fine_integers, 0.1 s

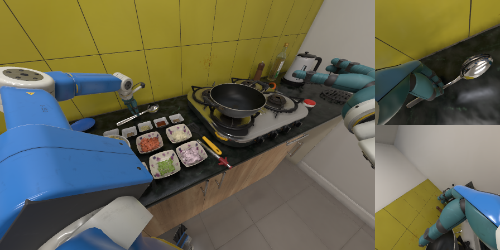R 541 -19 1294, 55 83 3, 83 -56 6, 96, tips 15 -12 123, 21 106 124, 4 106 125. L 461 650 923, 3 -38 -92, -16 -91 37, 0, tips 14 -42 123, 22 -52 124, 4 -56 124. Base. Head 35 42. Camera 121 49 1399, 61 43 -67, 57 -82 0
54059,-1879,129430,-15913,-9150,-16878,9600,1501,-1199,12308,2122,10562,12425,403,10632,12533,46102,65019,92297,27436,-2078,815,0,1403,-4159,12336,2199,-5203,12432,360,-5628,12426,0,0,0,6107,7322

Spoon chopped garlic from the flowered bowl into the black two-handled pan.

54075,-1821,129430,-15906,-9149,-16886,9600,1500,-1198,12309,2123,10560,12426,403,10630,12534,46126,65067,92396,27443,-2068,813,0,1924,-7122,10750,1909,-3343,11495,422,-4708,11938,0,9,0,6081,7330
